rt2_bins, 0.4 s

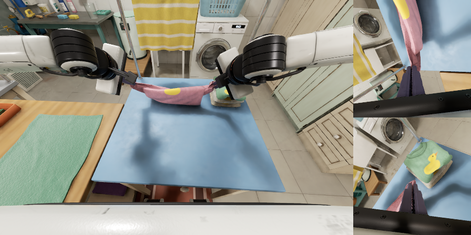R 541 -164 935, 69 -3 -72, -66 -42 -62, 3. L 558 183 937, 69 -3 -73, -70 24 -67, 3. Base. Head 0 52. Camera 145 0 1227, 61 0 -79, 0 -100 0

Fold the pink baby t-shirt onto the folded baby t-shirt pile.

0 98 130 100 130 127 126 255 98 130 99 126 126 130 255 128 128 128 128 128
